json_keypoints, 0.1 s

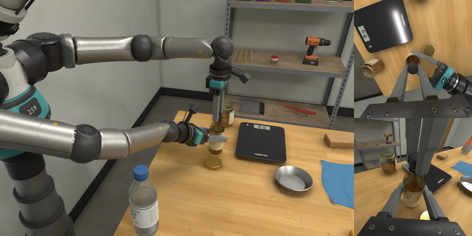R 530 311 67, 58 69 -43, 77 -64 2, 49. L 523 307 148, 0 0 -100, -20 -98 0, 26. Camera 618 -540 659, -23 82 -53, 97 26 -1
{"right": {"points": [459.6, 228.4, 118.0, 503.2, 333.2, 66.1, 556.3, 288.9, 67.1]}, "left": {"points": [523.1, 307.5, 268.3, 518.9, 284.4, 148.3, 528.0, 329.9, 148.2]}}

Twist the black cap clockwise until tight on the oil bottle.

{"right": {"points": [457.8, 229.6, 118.0, 505.4, 330.9, 65.6, 551.3, 293.0, 67.7]}, "left": {"points": [524.1, 306.2, 265.2, 519.2, 297.6, 145.2, 531.5, 313.5, 145.3]}}
